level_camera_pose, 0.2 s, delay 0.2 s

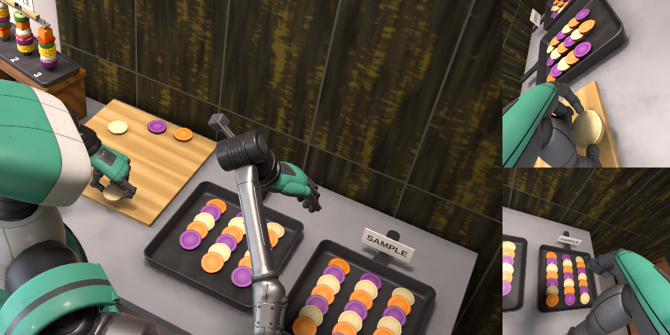R 139 882 830, 0 100 0, 85 0 53, 96, tips 15 -12 123, 21 106 124, 4 106 125, -13 107 122, -28 104 102. L -213 1223 1163, 3 99 10, -96 0 29, 31, tips 16 -16 110, 16 -78 112, 6 -45 62, -10 -43 56, -22 -41 51. Base. Camera 1278, 7 68 73, 99 -10 0
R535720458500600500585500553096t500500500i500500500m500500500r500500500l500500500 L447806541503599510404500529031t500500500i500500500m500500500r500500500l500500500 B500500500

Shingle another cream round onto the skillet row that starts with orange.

L468806526506599515407500538015t500494499i501506499m500501501l501501501
